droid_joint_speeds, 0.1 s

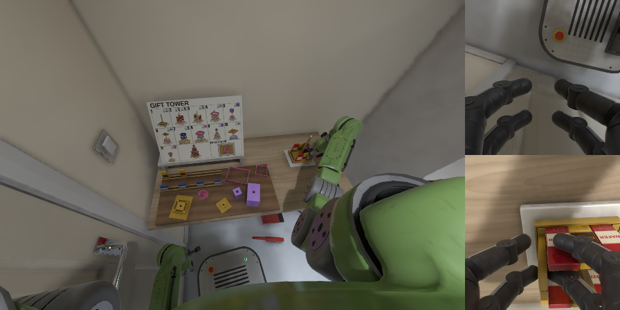R joints 46 18 35 54 149 120 13, 493 -573 931, 24 -2 -97, 13 99 2, 20, tips 18 -18 146, 18 18 146, -18 10 147, -18 -11 147. L joints -4 -48 25 93 23 -82 39, 196 190 678, 0 0 -100, -98 -20 0, 21, tips 18 18 146, 18 -18 147, -18 -18 147, -18 18 147. Torso joints 765. Base. Head -14 53. Camera 103 -19 1603, 58 -14 -80, -24 -97 0

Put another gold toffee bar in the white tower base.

[0.00, 0.00, 0.00, 0.00, 0.00, 0.00, 0.00, 0.86, 0.000, 0.027, -0.003, 0.000, -0.020, -0.001, 0.000, 0.147, 0.035, 0.000, -0.147, 0.035, 0.00, 0.00, 0.00, 0.00, 0.00, 0.00, 0.00, 0.84, 0.000, 0.000, 0.000, 0.000, 0.000, 0.000, 0.000, 0.000, 0.000, 0.000, 0.000, 0.000, 0.000, 0.000, 0.000, 0.00, 0.00, 0.00]
